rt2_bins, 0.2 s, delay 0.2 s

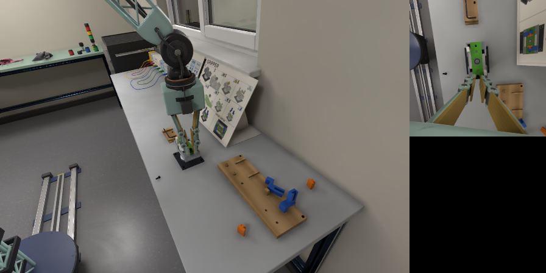R 875 -224 99, 0 0 -100, 98 -21 0, 14. Base. Camera 695 -780 557, 32 75 -58, 89 -45 -8

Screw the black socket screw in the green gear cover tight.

0 125 129 128 128 126 74 255 128 128 128
